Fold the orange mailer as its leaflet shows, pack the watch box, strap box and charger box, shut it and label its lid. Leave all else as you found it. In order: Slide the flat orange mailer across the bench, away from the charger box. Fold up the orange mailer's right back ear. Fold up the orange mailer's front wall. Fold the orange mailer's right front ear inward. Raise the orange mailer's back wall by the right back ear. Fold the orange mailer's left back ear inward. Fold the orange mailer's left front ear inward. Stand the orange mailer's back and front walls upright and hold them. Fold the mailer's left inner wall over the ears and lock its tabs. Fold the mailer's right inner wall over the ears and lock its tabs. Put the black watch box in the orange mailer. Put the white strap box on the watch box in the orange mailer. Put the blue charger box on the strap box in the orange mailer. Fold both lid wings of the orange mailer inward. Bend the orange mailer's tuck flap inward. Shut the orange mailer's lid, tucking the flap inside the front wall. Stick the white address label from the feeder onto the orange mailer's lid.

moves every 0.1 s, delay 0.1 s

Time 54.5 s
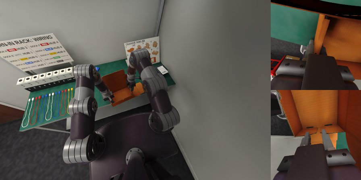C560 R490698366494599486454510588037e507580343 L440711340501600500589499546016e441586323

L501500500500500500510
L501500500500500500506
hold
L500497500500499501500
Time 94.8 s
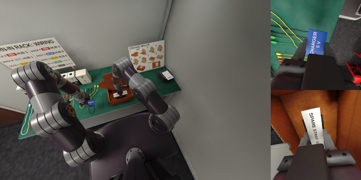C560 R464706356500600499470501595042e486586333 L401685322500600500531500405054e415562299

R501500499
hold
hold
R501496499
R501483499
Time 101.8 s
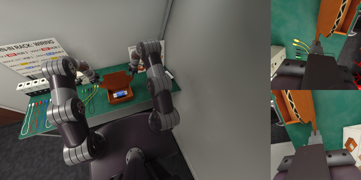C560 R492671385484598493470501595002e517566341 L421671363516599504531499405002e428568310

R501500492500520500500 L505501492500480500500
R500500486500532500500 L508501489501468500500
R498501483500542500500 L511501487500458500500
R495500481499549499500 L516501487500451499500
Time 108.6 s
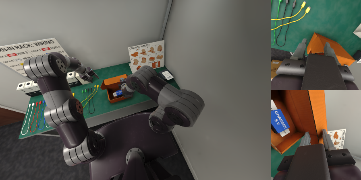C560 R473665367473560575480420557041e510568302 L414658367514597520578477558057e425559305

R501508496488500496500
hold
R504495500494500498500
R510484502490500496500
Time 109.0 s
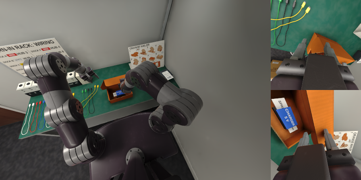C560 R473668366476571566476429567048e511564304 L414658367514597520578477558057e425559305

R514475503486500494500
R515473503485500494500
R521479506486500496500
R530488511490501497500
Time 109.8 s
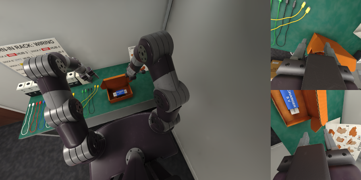C560 R491655372484590541470456585048e517544315 L414658366514597520578477558057e425558304

Re502504496 Le500501500
hold
Re501504497 Le500500501
hold
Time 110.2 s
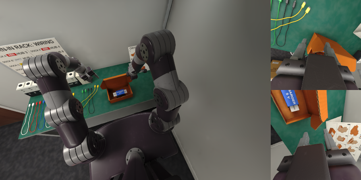C560 R491654373485590541470456585048e518545314 L414658366514597520578477558057e425558304

Re500502498
Re502505495 Le500501500
R500499498e503507493 Le499500501
Re504507492 Le500500502
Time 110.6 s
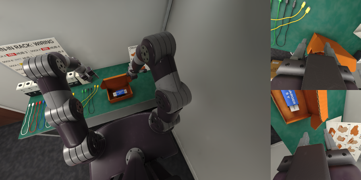C560 R491654373485590541470456585048e520546311 L414658366514597520578477558057e425558304

R501499498499500500503e504509492 Le500501501
R504500503495509504500e503504503 Le501501501
R509500510488523511500e502499517 Le501501501
R512500516484533515500e505502523
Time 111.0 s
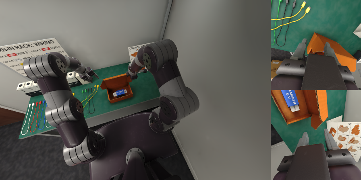C560 R493655374485591538480459589051e521548313 L414658367514597520578477558057e425559305

R510500519482540517500e506507523
R508501520481544517503e505511525
R505502518482547514500e501512526 Le500501501
R502504517483548511500
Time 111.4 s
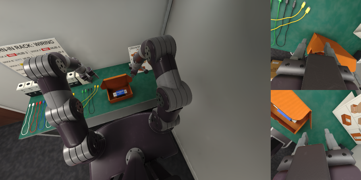C560 R496656383481596522544488589054e523552323 L414659366514597520578477558057e425559304

R500505517483549510500
R499505517483548509503
R499505517483549509500
R499504515485544509500
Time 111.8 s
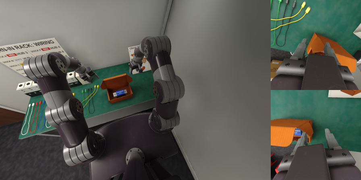C560 R496658390480597510592515536057e523559333 L414659366514597520578477558057e425558304

R500502509491526506500
R500500502497509502500
hold
hold
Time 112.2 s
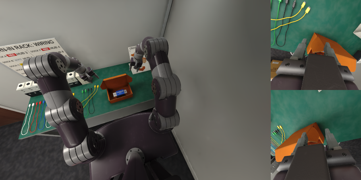C560 R496659394477597506597523501057e523562335 L414658366514597520578477558057e425558304

hold
R499499499 L502500500500499500500
R488499497 L512499505
R477499495 L522499509500499500500
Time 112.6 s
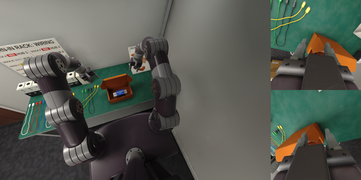C560 R495659394477597506597523502057e522562335 L415659367514597520578477558057e426559305

R472501495 L526501511499498500500
R473505495500500500500 L526505510
R480514494496500498500 L520515506495499498500
R489523494492500497500 L512523502492499497500
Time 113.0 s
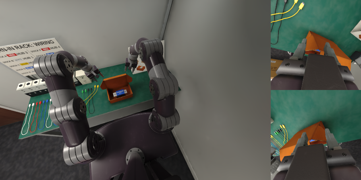C560 R483661392477597505597522502057e515565336 L425660372514597518577478560057e431562309

R495528497491500498500 L506528500492500497500
R498527497493502498500 L503528498493499497500
R501516490495510499500 L505517492495490497500
R501504483497519500490 L509504486498481498490
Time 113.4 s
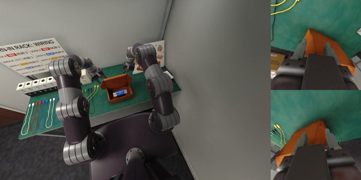C560 R481672389482598494598518496057e513573340 L428672371518598506574482565057e431571314

R502499480498525500500 L511498484500475499500
R501500482499527501493 L510499485499473499482
R501502485499527501500 L509501488499473498500
R500502486499524501491 L508502489500476498492
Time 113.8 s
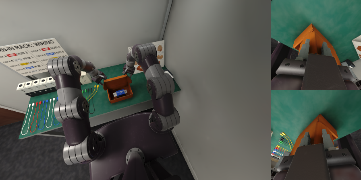C560 R482673383479598499590518460040e513568336 L432673366517598511544482588039e433565312

R501503485501516502500 L508503487503483499500
R503505482504508503500 L508505484505491501500
R505507480507503503500 L509507482507497502500
R505509480508502504500 L509509481508499502500
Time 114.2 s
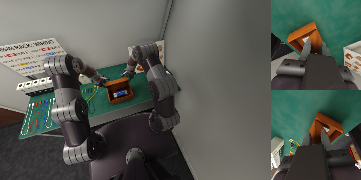C560 R483675377477597507579523443031e514564331 L435675360513597520525478594032e435561308

R505512481507502503500 L507511482508498502497
R506514483507502503500 L505514483507498502510
R505515485507501503500 L504516483506499503500
R505515486506500502500 L504515484506500503500
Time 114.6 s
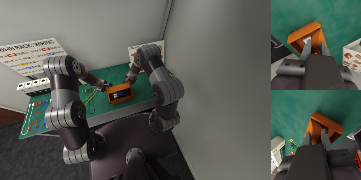C560 R486680370473594519575533443032e516567324 L437680353509595531523468592042e438564304

R503510490504499501500 L503509489
R502501494503497500516 L501502496501502501500
R502484496510489500500 L500500500501505502500
R504468496517479500503e520491460 L500500500501507502500
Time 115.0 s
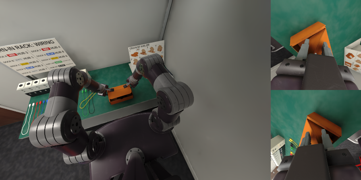C560 R487682367471592525577538448048e520569316 L438683350507593535525465590043e439567299

R504467489513465493500 L500499498501506502494
R503473484504455485500 L500499498500503501500
R502478484499451480500
R502480485498450478506 L500501501
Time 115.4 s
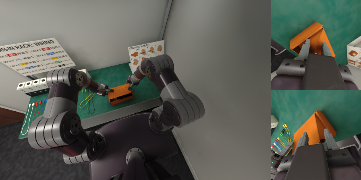C560 R488669363469593521595532502052e521557314 L437683351507593535532464588038e438567299

R501482484499450478500
R499486484502450480503
R493492486507450484500
R488498488511449487503
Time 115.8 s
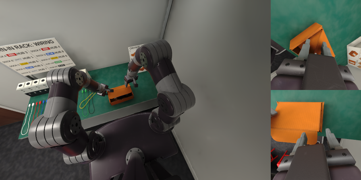C560 R488662356487599507573504568061e516551312 L437683350507593535532465588037e439567298

R483501490512448489500 L501500499
R481502490512449490504
R481503490513449491500
R482503490512453492500
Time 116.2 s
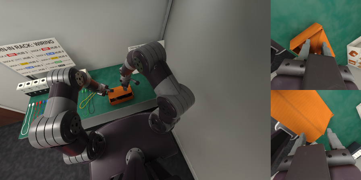C560 R480663352494598519504482598068e511551307 L438683350507593535532465588037e439567299

R488502493507470495500
hold
hold
hold
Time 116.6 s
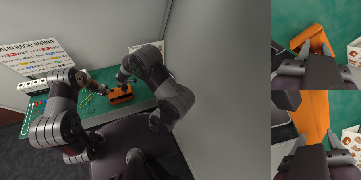C560 R476664350491597524467474591068e510551306 L438683350507593535532464588037e439567299

hold
R501499499501500500500
R501504498501499500500
R502514498500498500500
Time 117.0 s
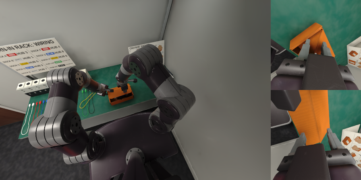C560 R476664350491596525467474591068e509552306 L438683350507593535532465588037e439567299

R502518498 L496497509500500500520
R501513499 L487491527
R501508499 L486489538499497499516
R501506499 L496495536498491498500
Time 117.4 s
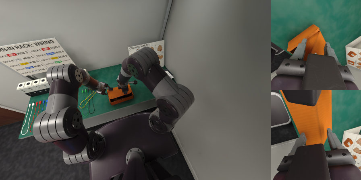C560 R477670349491597524466474590067e508556308 L434681358507594535531465588067e436565308

R501505498500499500497 L506499533498487496500
R502505497 L514501531498484495500
R502506496 L519504530497480494500
R502506497500500500490 L522506530496478494503
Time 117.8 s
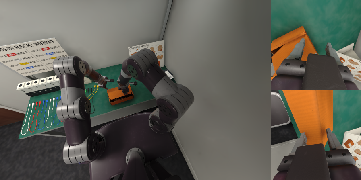C560 R477673348491597524465474590064e507557308 L437682371507595531510468594067e439570316

R501506499 L526509532495475493500
R500508501 L530512535494471492500
R499508503 L526524524496477493500
R498508505 L518536508498488496500
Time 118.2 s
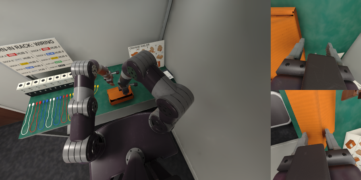C560 R477676349491597524465474590055e506560309 L448688385506597525472478593070e446584323

R498510505 L511528496500496498500
R498512506501500500500 L506511492
R497512507 L503499494
R497512507 L502499496
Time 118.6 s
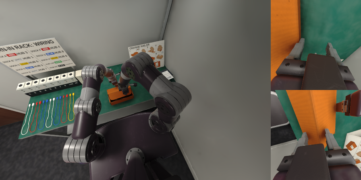C560 R476680351491597524465474590055e505564312 L451697384506597524465479591069e448589324

R498510504 L501499497500500500500
R500508500501500501496
R501506498
R502506496500500500494
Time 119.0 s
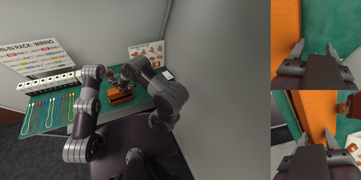C560 R476684352490596525465474590053e504567312 L452697383506597525465479591069e448588323

R502507493
R503507491500501500492 L501500498
R503507491
R504508491499500499513
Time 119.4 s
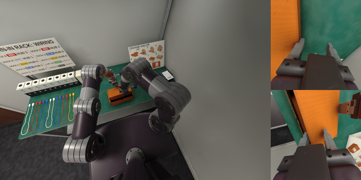C560 R476686350490596525466473590046e505570310 L452697383506597524465479591070e448588323

R505510488495499498500
R506513484492500497509
R506514485493500497500
R504514489 L500498500
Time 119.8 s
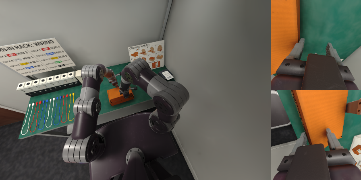C560 R478691345493598519466480592063e502571314 L452697383506597524465479591070e448588323

R503512493 L498485499
R502510494 L494470498500502501490
R502507495 L487468487498509502500
R501505497 L481477474495516503493
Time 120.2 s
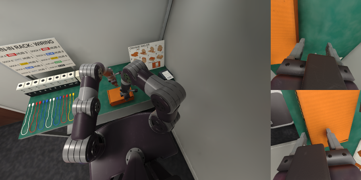C560 R479696343493598517465481592063e501575313 L450689382506597524468479592060e446580321

L478485465494519504500
L476487463494520505492
R500495498 L476487462494520505500
R500487498499500500500 L477487462493520504492
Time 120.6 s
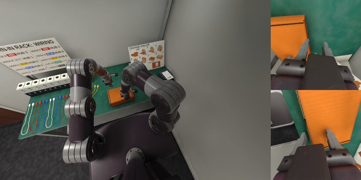C560 R479696343494598517465482592062e501574314 L441683368506599515496485599045e441570316

R500479499496500499500 L477487462493520504500
R501476499492500497500e488472520 L476487462493520505492e493490494
R502476499489500495500 L476488462494520505500
R501475499489500496500 L476487462494519504500
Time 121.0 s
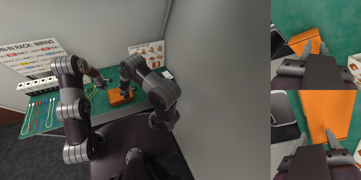C560 R479688343497599510465490593062e498564320 L431678353503600505526495596029e436561310

R500482498492500498500 L484491474495513503500
L494496488
hold
R500499500
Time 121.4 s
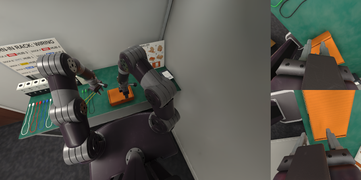C560 R479682343500600501465499594062e499561320 L425675344500600500540500591029e434559307

hold
R500499499
B498498500
B489493499
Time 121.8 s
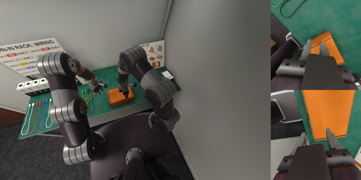C560 R479682343500600501465499594062e500561320 L425675344500600500540500591029e434559307

B476484498
B465477497
B459474496
B462475496
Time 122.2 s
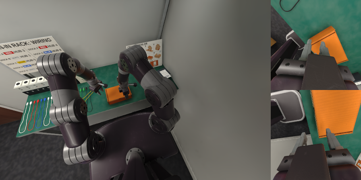C560 R480682342500600501465499594062e503561317 L426675343500600500540500592029e438558304

B471481497
B485490498
hold
hold
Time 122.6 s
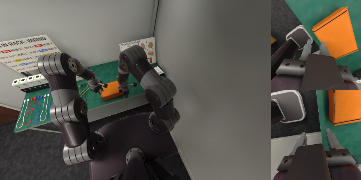C559 R478682344499600501465499594062e497561322 L424674345499600500540500592029e432559309

hold
hold
hold
hold
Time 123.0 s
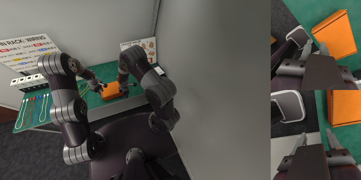C560 R479682343500600501465499594062e500561320 L426675344500600499540500592029e434559307

hold
hold
hold
R515499510502521503497
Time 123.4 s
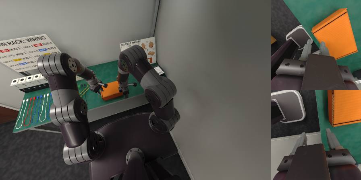C560 R479682343500600501465499594062e500561320 L425675344500600499540500592029e434559307

R529499521505542505494
R534498528506551508500
R534498529507552510497
R534496530508551511500
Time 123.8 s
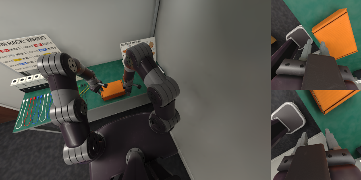C560 R490682353493599509523493597053e509560325 L425675344500600500540500592029e434559307

R535494529509549511497e528500499 Le500501501
R533493526509544512500e530506486 Le499501501
R531493521508538511500
R531494520508536512497
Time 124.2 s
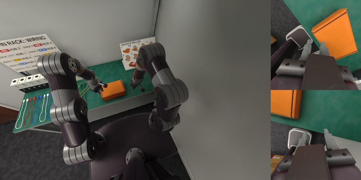C560 R503680365489596527581493559050e522562320 L425675344500600499540500592029e434559307

R535495527509541515500
R536497529510541515500
R524498519507526509500
R509499506503510503500
